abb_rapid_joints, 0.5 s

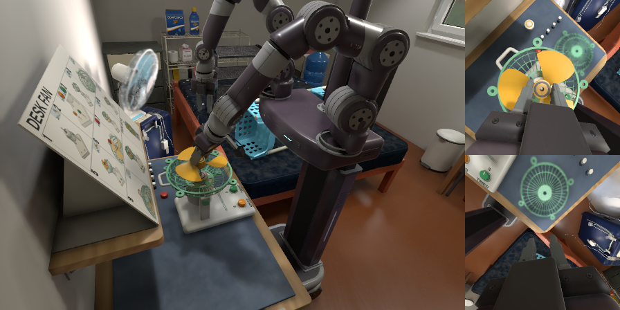R joints 20 10 21 126 -1 23 -73, 319 -286 282, 0 -1 -100, 81 -59 0, 30. L joints -15 -7 70 81 53 24 -90, 428 12 266, 24 -40 -88, -85 -53 0, 37. Torso joints 802. Base. Camera 605 650 754, -34 -74 -58, -93 37 6
T_ROB_R: MoveAbsJ [20.2,9.8,21.0,126.0,-1.0,23.3,-73.2], vmax, fine, tool0;
T_ROB_R: g_MoveTo 29.9;
T_ROB_L: MoveAbsJ [-15.5,-6.5,70.0,80.8,53.4,23.6,-90.2], vmax, fine, tool0;
T_ROB_L: g_MoveTo 36.8;
Set_torso [802.1];
Set_base [0.0,0.0,0.0];

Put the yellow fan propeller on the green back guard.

T_ROB_L: MoveAbsJ [-15.5,-5.9,72.6,78.7,55.6,22.9,-92.5], vmax, fine, tool0;
T_ROB_L: g_MoveTo 27.0;
